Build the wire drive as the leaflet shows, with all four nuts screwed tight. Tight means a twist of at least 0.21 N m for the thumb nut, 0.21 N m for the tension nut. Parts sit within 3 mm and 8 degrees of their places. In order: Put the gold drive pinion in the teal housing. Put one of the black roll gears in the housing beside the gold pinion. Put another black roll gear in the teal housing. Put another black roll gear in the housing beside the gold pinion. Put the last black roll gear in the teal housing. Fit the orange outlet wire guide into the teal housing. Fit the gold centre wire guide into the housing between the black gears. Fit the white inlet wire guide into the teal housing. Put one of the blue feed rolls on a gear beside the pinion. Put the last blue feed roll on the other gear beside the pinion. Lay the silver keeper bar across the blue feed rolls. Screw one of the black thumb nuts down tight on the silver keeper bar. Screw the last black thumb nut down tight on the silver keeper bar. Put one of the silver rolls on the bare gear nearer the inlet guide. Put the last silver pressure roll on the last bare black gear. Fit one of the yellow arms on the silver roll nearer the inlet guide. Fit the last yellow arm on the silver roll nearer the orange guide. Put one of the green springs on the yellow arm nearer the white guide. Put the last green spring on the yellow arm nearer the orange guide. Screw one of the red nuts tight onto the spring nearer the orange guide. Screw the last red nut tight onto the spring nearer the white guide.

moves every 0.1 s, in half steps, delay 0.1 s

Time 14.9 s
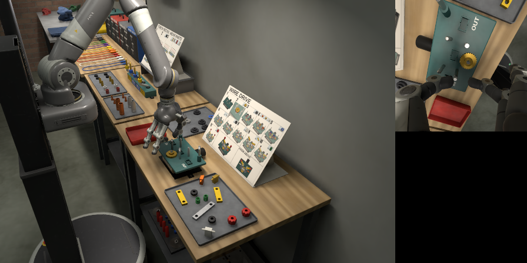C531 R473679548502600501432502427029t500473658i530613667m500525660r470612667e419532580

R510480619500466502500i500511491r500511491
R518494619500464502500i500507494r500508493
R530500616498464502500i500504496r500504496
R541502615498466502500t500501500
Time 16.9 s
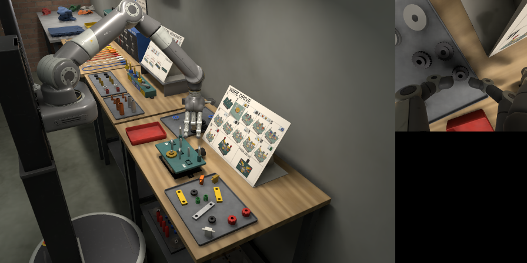C531 R499705608500600498491498400029t500473658i530624657m500525660r470625657e429567605

R498516500
hold
R500500500
hold
Rt500504500m500496500
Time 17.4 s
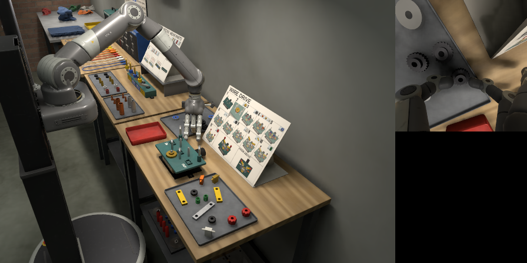C531 R499708608500600499491499400029t500473658i530624657m500525660r470625657e429568605

Rt500512500m500488500
hold
Rt500501499i500499501m500497498
Rt500503497i500495504m500493495r500496503
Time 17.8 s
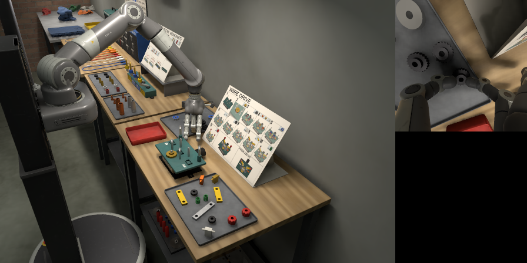C531 R499707608500600499491499400016t500479659i530624657m500519661r470625657e429568605

Rt500506494i500493506m500487491r500493506
Rt500508495i500492506r500490508
R500496500t500509495i500492506m500485493r500493506
R500494500t500510495i500492506r500495504
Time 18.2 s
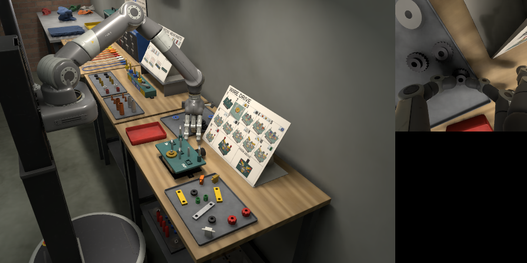C531 R499707608500600499491499400016t500479658i530616664m500518659r470612667e429568605

R500492500i500492505r500497502
R500488500i500492505
R500468498i500492505r500497502
R500444496i500492505r500497502
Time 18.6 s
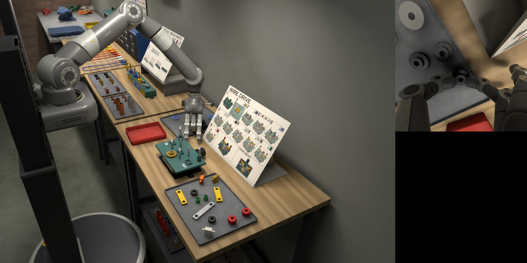C531 R499704608500600499491499400016t500479658i530606670m500518660r470609670e428565605

R499414492500498500500i500492504
R495396480i500491504
R491396457
R488408431500498502500
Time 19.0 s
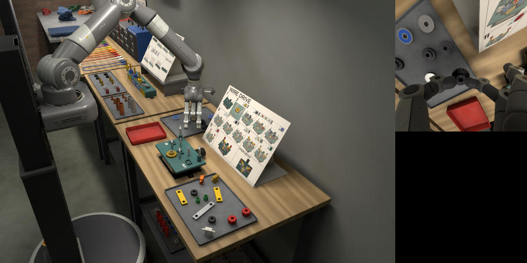C531 R498683603501600499491499400016t500479658i530596675m500518660r470607671e421551600

R484430409500496502500
R481454393500496502500
R477478384498496502500
R478494380498496502500
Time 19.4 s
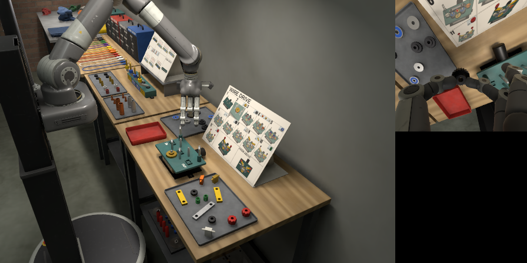C531 R493672581501600499495499400016t500479658i530595675m500518660r470607671e419538588

R478502380498494500500
R478504380500494500500
R476506380500496502500
R478508380498496502500
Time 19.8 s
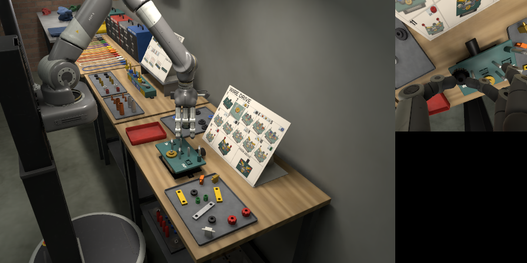C531 R488673554500600499499499400016t500479658i530595675m500518660r470607671e424532575

R479508384498496500500
R479508392500496500500
R483512417
R488516445498498500500
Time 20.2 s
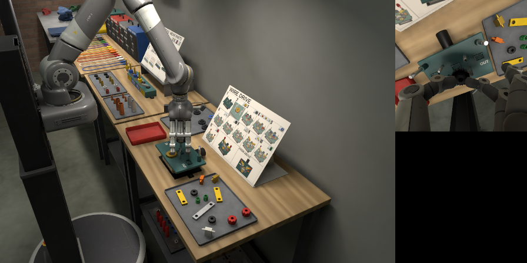C531 R484676532500600500502500400016t500479658i530595675m500518660r470607671e429530563

R496512474
R498502494
hold
hold
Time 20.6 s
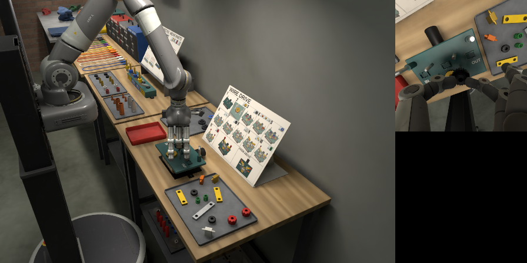C531 R483677528501600499502499400016t500479658i530595675m500518660r470607671e430531561

R500506500
R500510500
R500512500
R500514500
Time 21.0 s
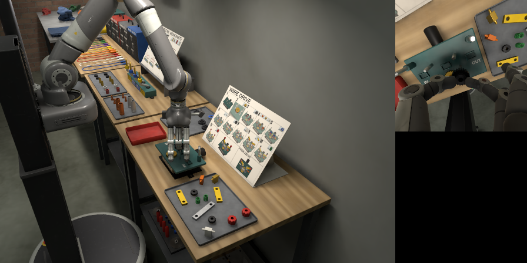C531 R483679528500600498502498400016t500479658i530595675m500518660r470607671e431532561

R498524500
R500534498
R500542500
R500544500
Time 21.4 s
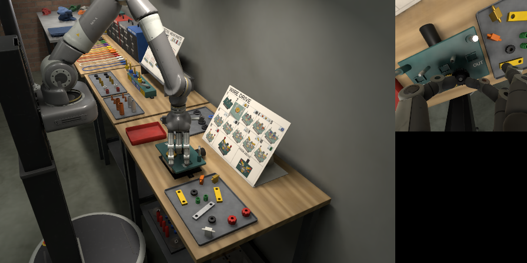C531 R483687528500600498502498400016t500479658i530595675m500518660r470607671e436536561

R500538500
R500532500
R500518500
hold
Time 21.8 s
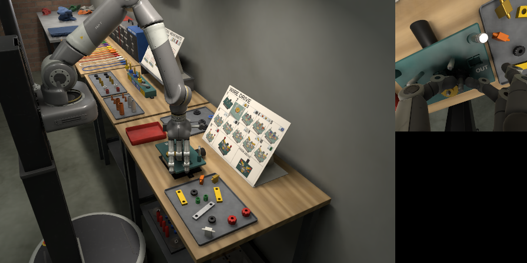C531 R483693528500600498502498400016t500479658i530595675m500518660r470607671e441540560

hold
Rt500508496m500489495
R498498500t500503499m500496499
Rt500499500m500501500
R500492500t500497500m500502500
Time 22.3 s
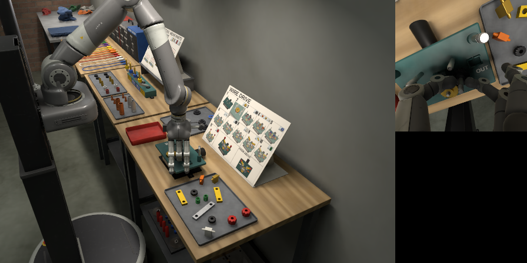C531 R483693528501600498502498400016t500479658i530595675m500518661r470607671e441540559

R500474500t500496500m500504500
R502454504t500494500i500508496m500507500r500505497
R502434524500498500500i500515492r500510493
R507422551i500522487r500513490
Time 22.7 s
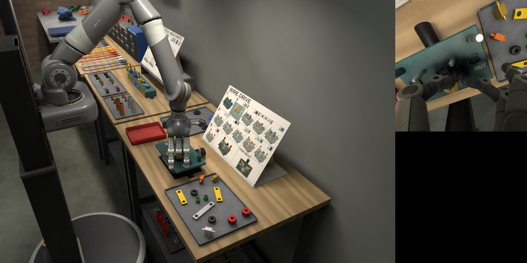C531 R484686529501600499502499400025t500475658i530599674m500523660r470609670e434534562

R511438583500496500500r500512491
R515462609500494502500i500512492r500508493
R520480624500494502500i500509493r500505496
R520490626500494502500r500504496
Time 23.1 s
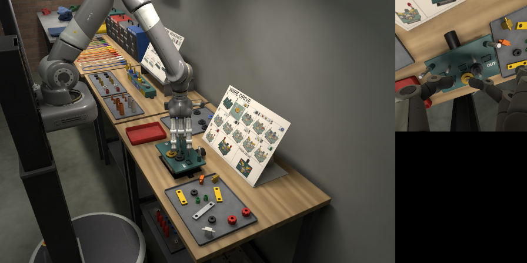C531 R486674549501600499506499400029t500473658i530620661m500525660r470621660e423531573

R518498625500494500500
R518504625500494500500
R518508625502494500500i500501499
R518510625502494500500e488534559
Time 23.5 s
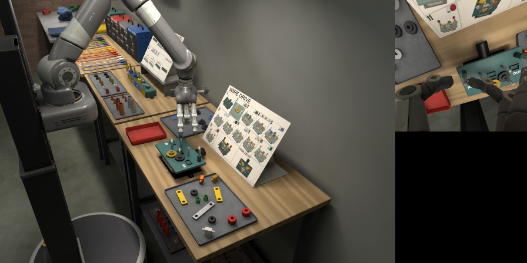C531 R490674576501600498510498401030t500472658i530624657m500525660r470624657e420536586

R518510623500494500500
R518512623500494500500
R516522621502494500500
R516532619502494498500
